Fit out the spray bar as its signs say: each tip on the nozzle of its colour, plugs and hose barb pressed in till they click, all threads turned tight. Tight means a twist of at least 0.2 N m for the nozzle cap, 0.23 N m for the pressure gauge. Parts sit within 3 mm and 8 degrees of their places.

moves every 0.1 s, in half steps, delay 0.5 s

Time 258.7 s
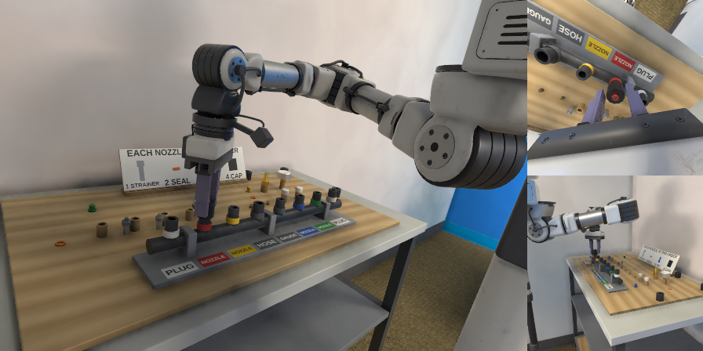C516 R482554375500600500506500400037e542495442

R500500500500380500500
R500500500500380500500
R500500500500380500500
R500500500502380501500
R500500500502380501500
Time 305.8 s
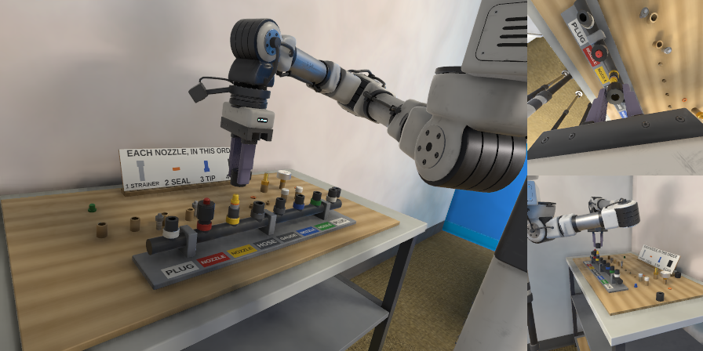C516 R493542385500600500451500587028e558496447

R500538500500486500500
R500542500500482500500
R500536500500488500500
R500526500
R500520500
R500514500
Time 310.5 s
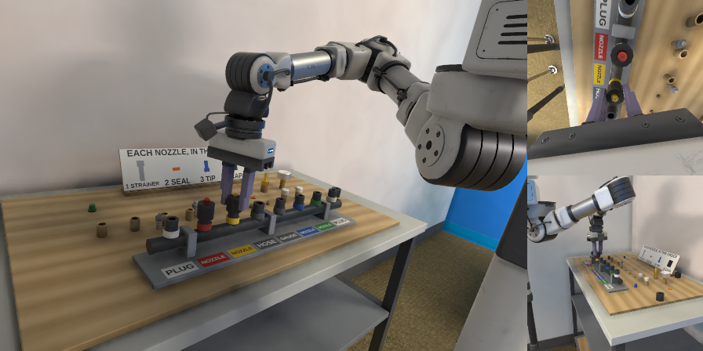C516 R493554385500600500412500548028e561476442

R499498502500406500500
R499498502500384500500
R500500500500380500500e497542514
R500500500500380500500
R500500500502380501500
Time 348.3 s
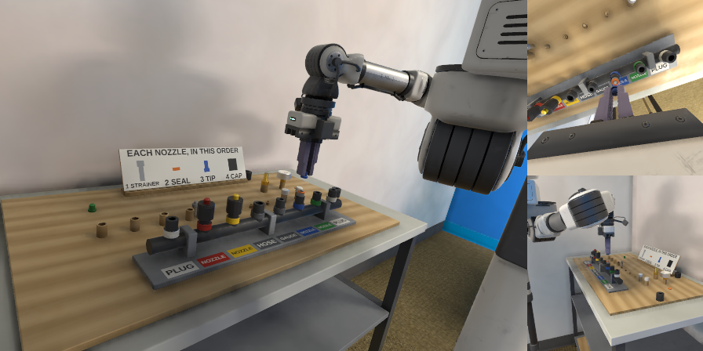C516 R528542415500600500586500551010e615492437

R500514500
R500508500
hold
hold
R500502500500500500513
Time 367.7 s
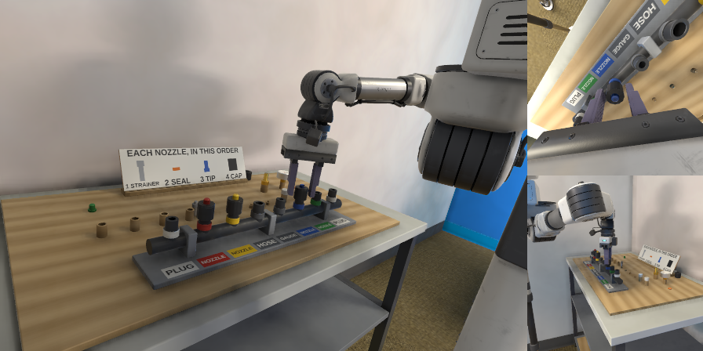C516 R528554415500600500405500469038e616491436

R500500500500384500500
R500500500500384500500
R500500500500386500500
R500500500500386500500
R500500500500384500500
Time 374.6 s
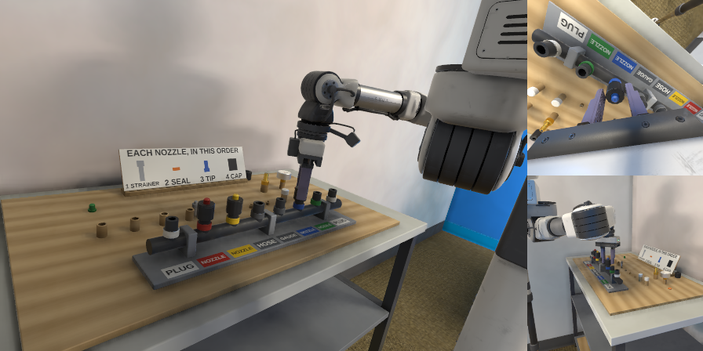C516 R528555415500600500514500401037e615502438

R500500500499384497500e502488501
R500500500501384498500
R500500500500386500500
R500500500498386499500e497510501
R499500502500384500500e503480497
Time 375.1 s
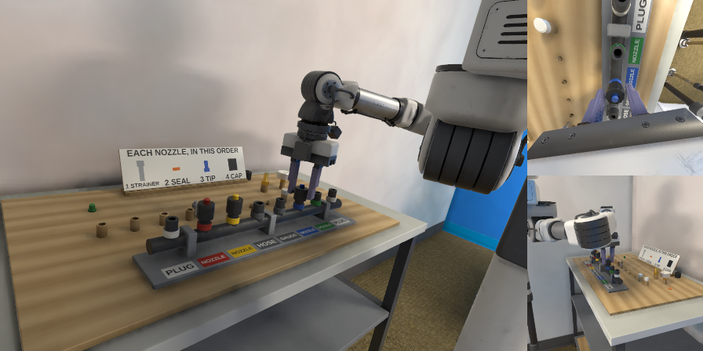C516 R528555415499600500594501465037e614508439

R500500500500392500484
R500500500500432500500
hold
hold
hold
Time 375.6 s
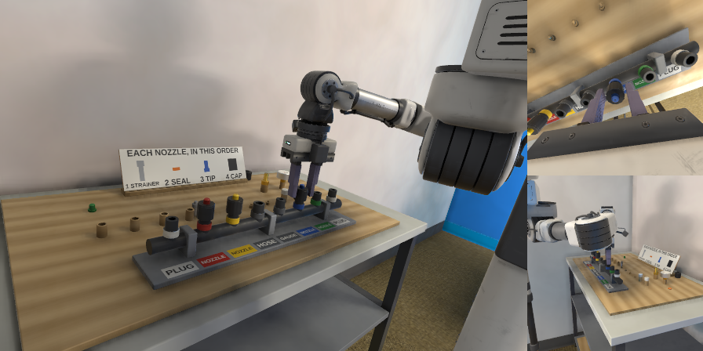C516 R528555415500600500576500566037e614506439

hold
hold
hold
R500500500500546500500
R500500500500592500500
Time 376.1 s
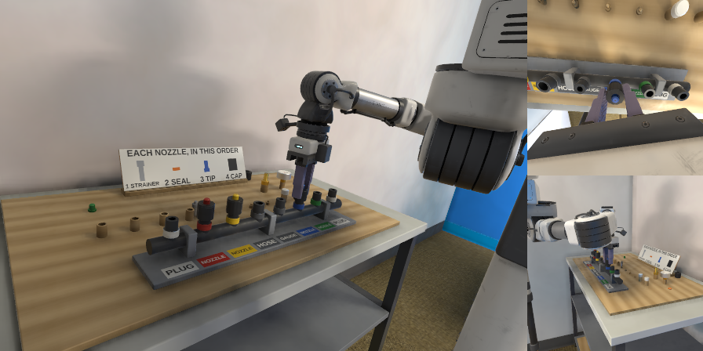C516 R528555415500600500553500585028e614507439

R501500498500610500500
R501500498500612500500
R501500498500612500500
R501500498500610500500
R499500497500610500500
R499500497500612500500
R498500499500612500500
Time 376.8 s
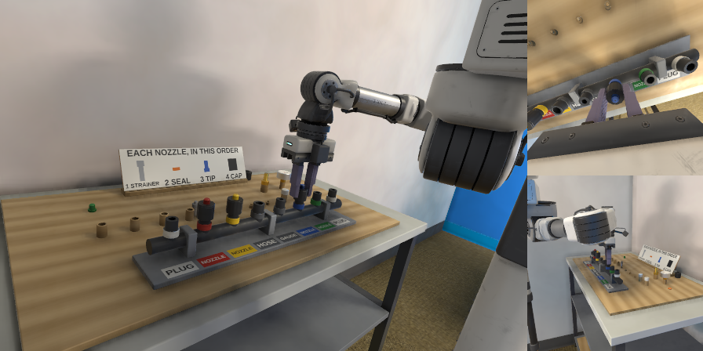C516 R528555415500600500593500536028e615501438

R498500499500614500500
R498500499500616500500
R500500500500618500500
R500500500500618500500e499470491
R500500500500618500500
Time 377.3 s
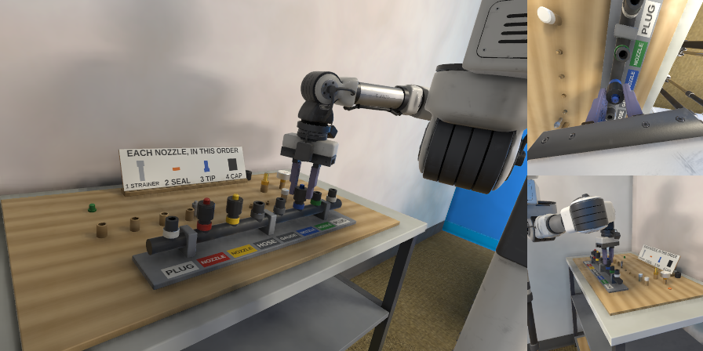C516 R528555415500600500579500439028e616493437

R500500500502618501500
R500500500502618501500e500486496
R500500500502618501500e504502500
R501500498502610501500
R501500498502572501500
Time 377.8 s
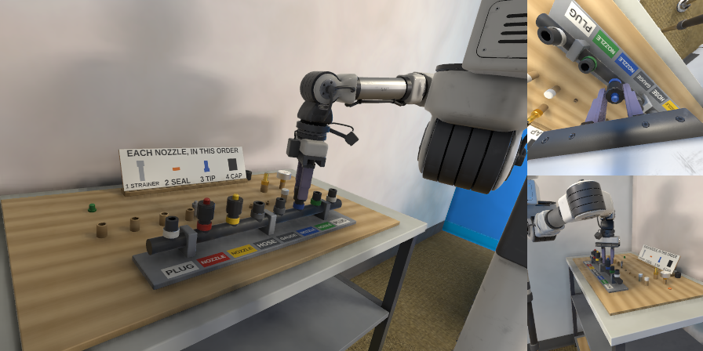C516 R528555415500600500489500401029e615484435

R501500498500530500500
hold
hold
R500500500500502500510
hold
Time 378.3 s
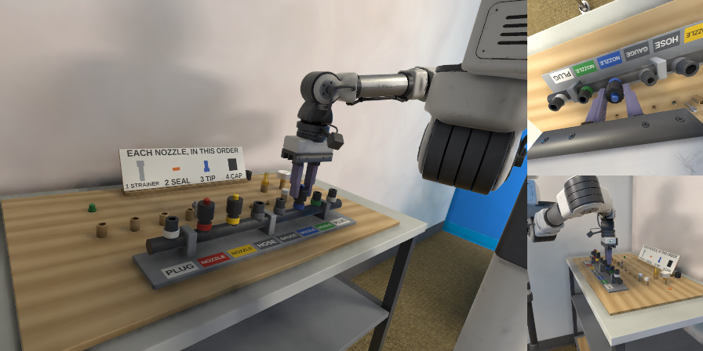C516 R528555415500600500411500454029e615480433

hold
hold
hold
hold
R500492500
R500478500
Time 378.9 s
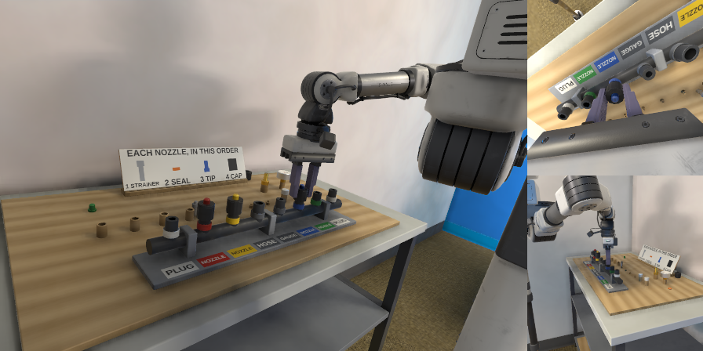C516 R528555415500600500409500459038e615480433

R490464498500502500500e493506506
R472452499e474520522
R444462501500504500500e439508533
R409492500500508500500e396494542
R386518499500512500489
R380530498500512500500
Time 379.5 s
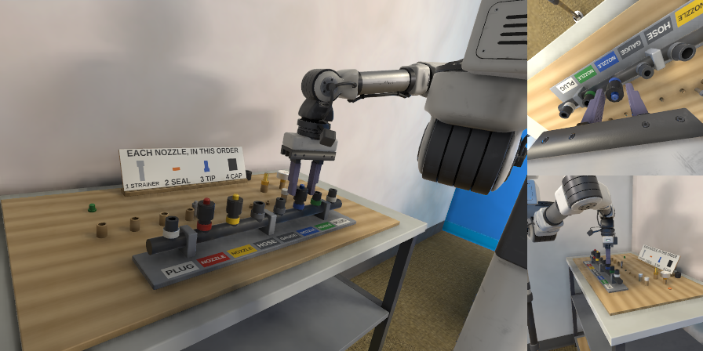C516 R528552415500600500408500460038e615480433

R379536500500512500500
R382542499500512500500
R386544499501512503500
R394544500501510503500
R414538499501508503500
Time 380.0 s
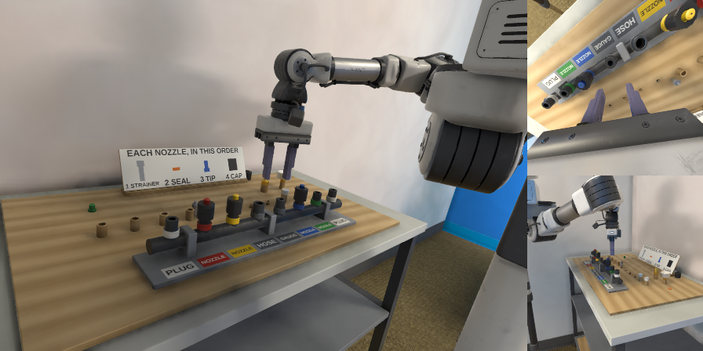C516 R507548415500600500406500467038e588480443

R442528500
R469516502501502503500
R488506502
hold
R500500500
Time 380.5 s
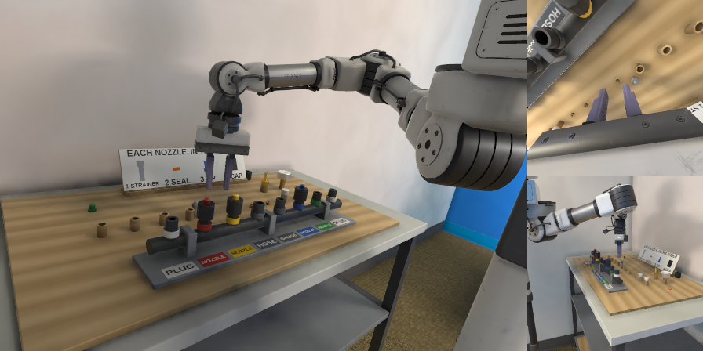C516 R477559414501600500403501476027e558485445

hold
R500508500
R500522500
R500532500
R500530500
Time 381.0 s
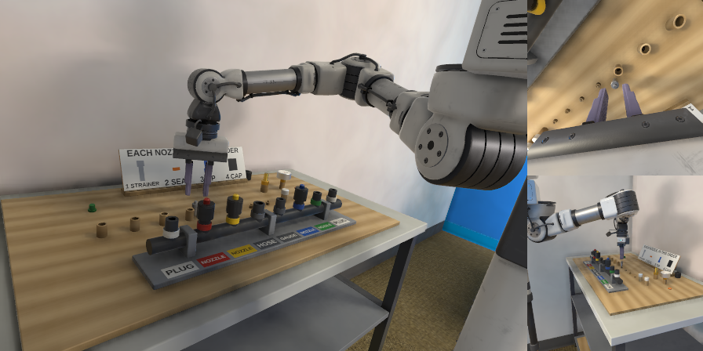C516 R471562414500600500403500478027e554487444

R500520500
R500510500
hold
hold
R500500500500502500484
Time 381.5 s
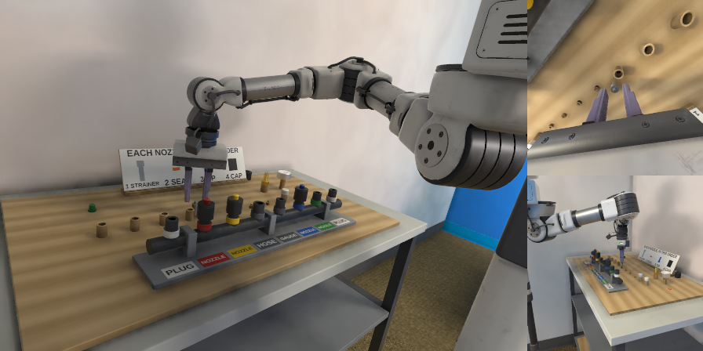C516 R471568414500600500403500478027e554489445

hold
hold
hold
hold
hold
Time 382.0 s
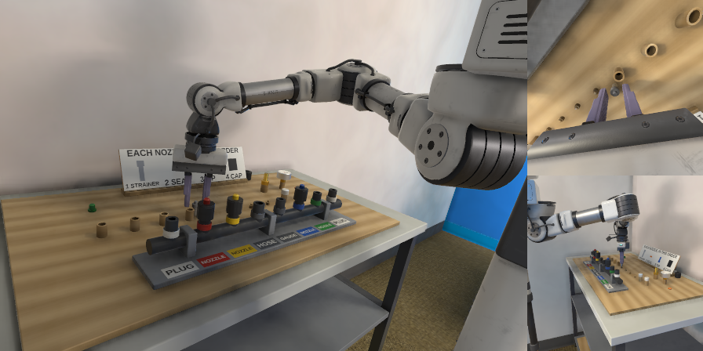C516 R471569414500600500402500478027e554490445

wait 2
R502486501500498500500
R508472501500496500500e511494500
R528458505500492500500
R553452509500486500500
R579446513500480500500
R596446514499476497500
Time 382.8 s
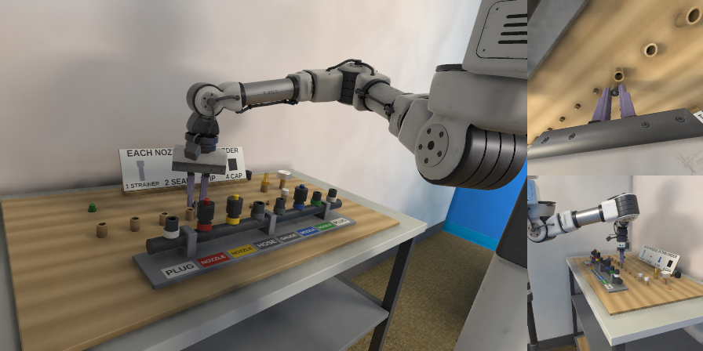C516 R471568414500600500402500478015e554489445

R606450515499472497500
R610454517499470497500
R612458516501470498500
R612462516501470498500
R614468517498470499500e627516464
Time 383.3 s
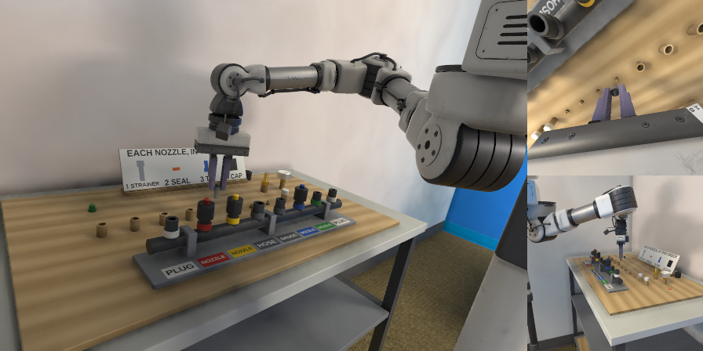C516 R487555417499600500407500464015e572483445

R613474519498470499500e626528457
R610484517499474497500
R598492514501478498500
R571498512501486498500
R544502507498492499500
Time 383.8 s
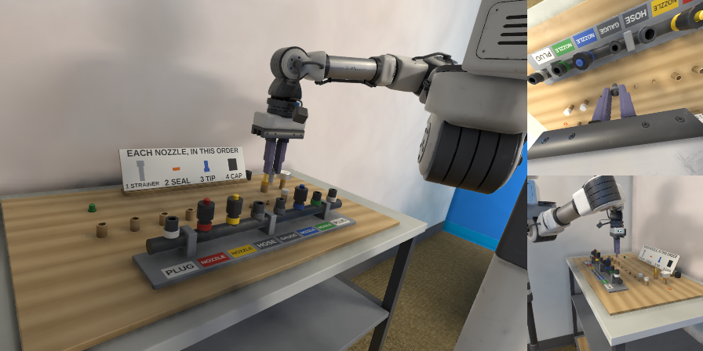C516 R517544421499600500420500440015e606482438

R520502504498496499500
R506502502
hold
hold
R500516500
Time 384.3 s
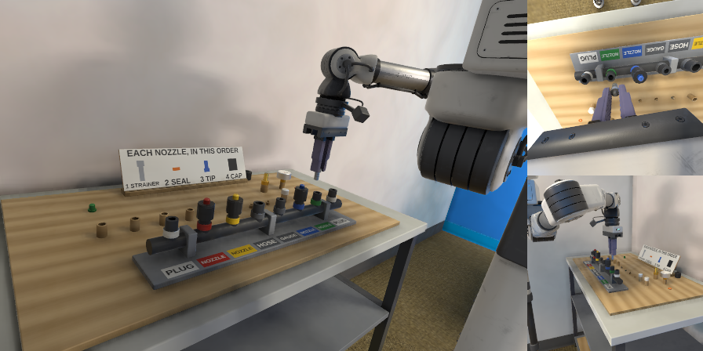C516 R539541425500600500432500427015e629488426

R500530500
R500534500
R500532500
R501530498
R500526500
R500524500
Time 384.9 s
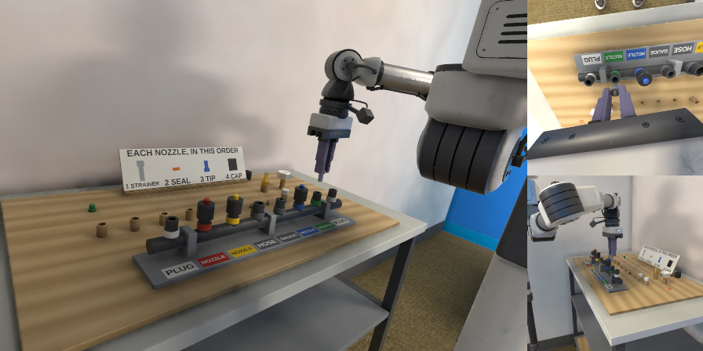C516 R540544425500600500432500426015e630490426

R500518500
R500510500
R500504500
hold
R500500500
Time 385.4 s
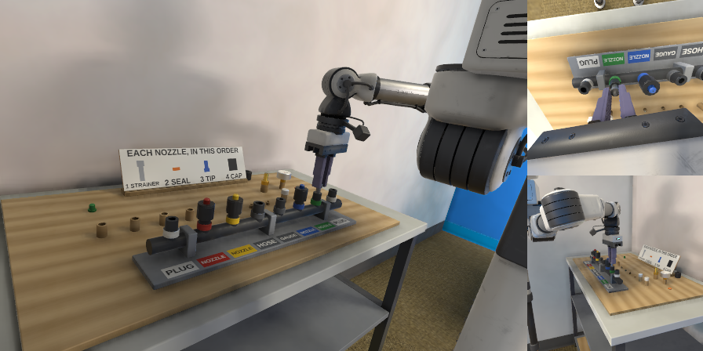C516 R540552425500600500432500426015e630493427

R500500500500500500510
hold
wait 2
R500498500
R500484500
R500472506
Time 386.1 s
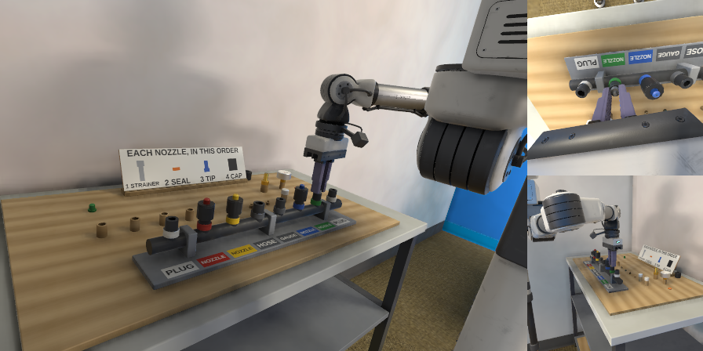C516 R540554425500600500432500426015e630494427

R499470534500494500500
R498476568500488500500
R496494598500482500500
R497512618500480500503
R497524624500478500500
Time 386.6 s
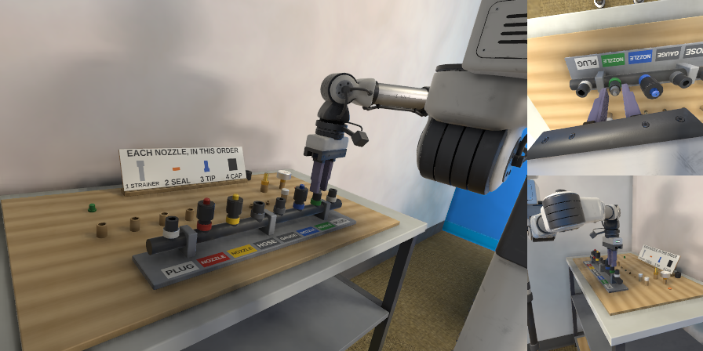C516 R540552425500600500432500426025e630493427

R496528626502476501500
R496532626502474501500
R497532624503474499500
R497530618503478499500
R497526607502482501500
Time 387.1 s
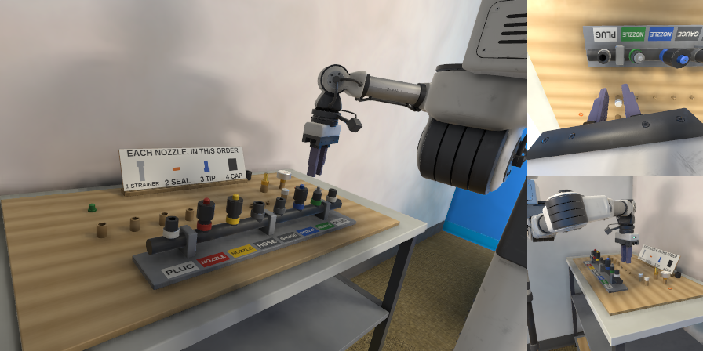C516 R539550448500600499443499418025e627496430

R497520581502486501500
R497512550502492501500
R499506523
hold
R499500502
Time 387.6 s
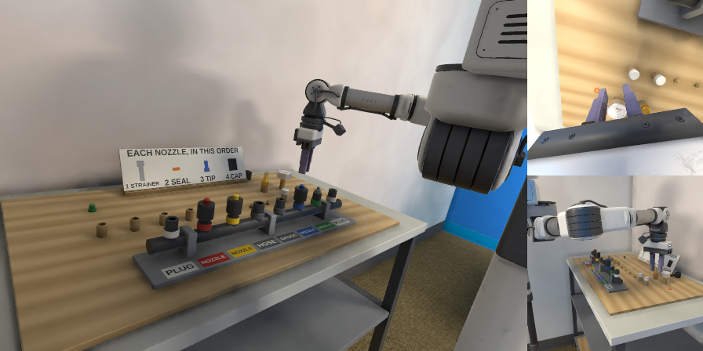C516 R539558480500600499462499407028e616502438

Re500504500
hold
hold
R500512500
R500526500
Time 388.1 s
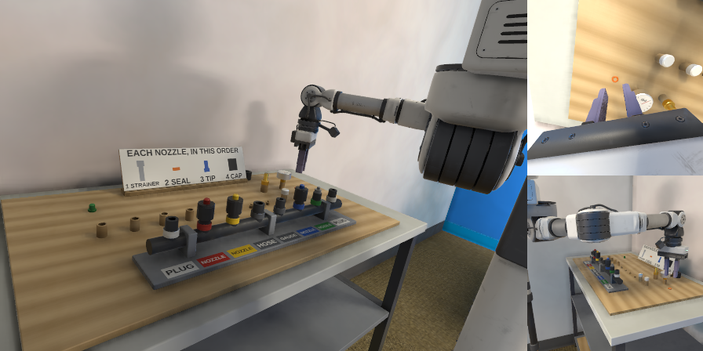C516 R538560490500600500467500406028e613503440

R501544498
R499554497
R501550498
R500536500
R500524500
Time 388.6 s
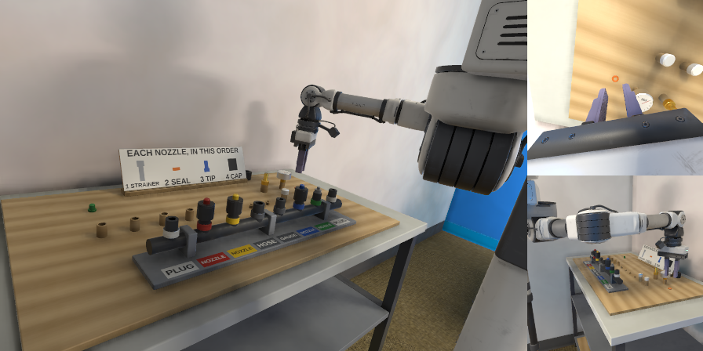C516 R538562490500600500467500406028e613505440

R500514500
R500508500
hold
R500502500500500500483
hold
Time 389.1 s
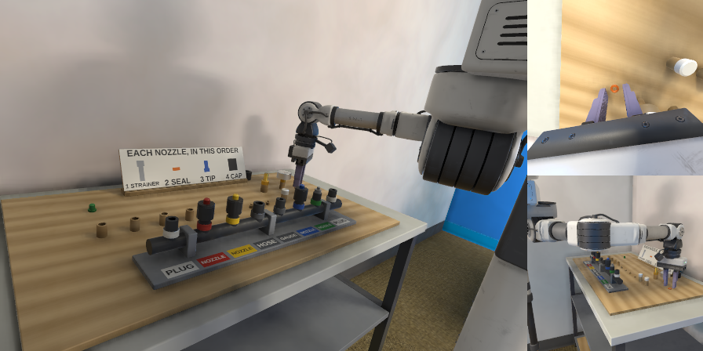C516 R538574489500600500467500406028e614510440

hold
hold
hold
hold
hold
hold
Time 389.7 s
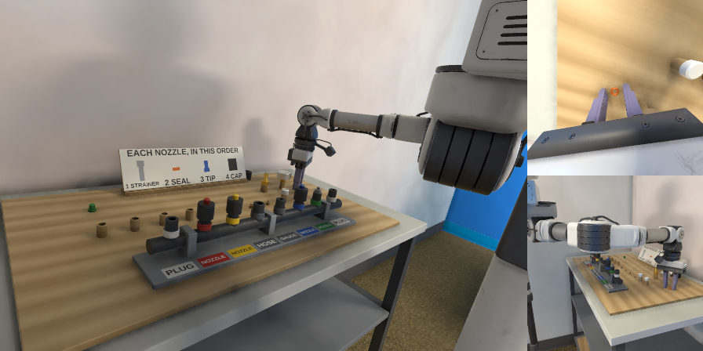C516 R538575489500600500467500406026e614510440

R500486500
R500468494500498500500
R501448466500492500500
R502438436500484500500
R503434408500478500500e538472477
R503434393498476499500e538474475
R503440382498474499500
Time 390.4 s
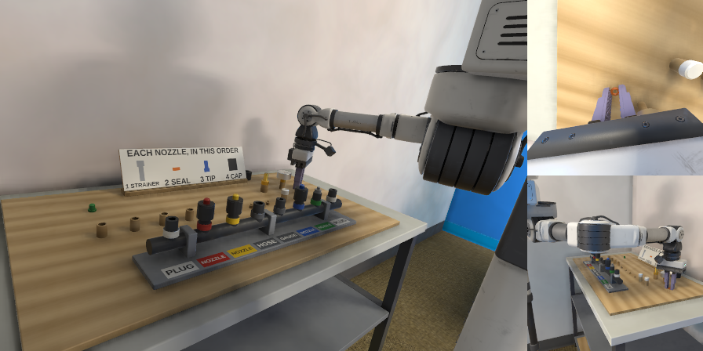C516 R538573489500600500467500406015e614509440

R504444379498472499500
R504452374498472499500
R504458374498472499500
R503470376498474499500
R502480384498478499500
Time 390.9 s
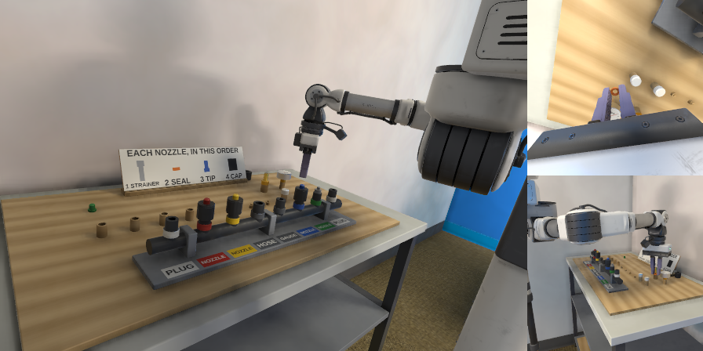C516 R539556468500600501484500401015e624501433

R502492412498486499500
R501500444498492499500
R500502474498496499500
hold
hold
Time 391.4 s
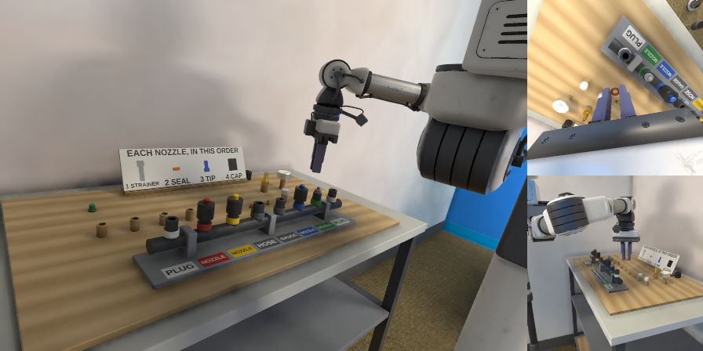C516 R540545435500600501509501400015e629495428

R500500500
R500504500
R500516500
R500530500
R500532500
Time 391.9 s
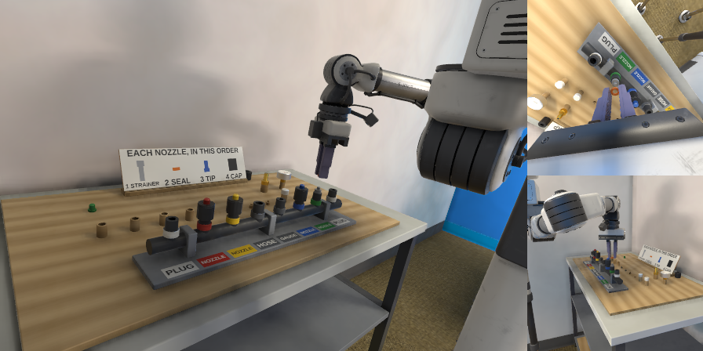C516 R540544425500600500514500401015e629494428

R501526498
R500518500
R500514500
R500510500
hold
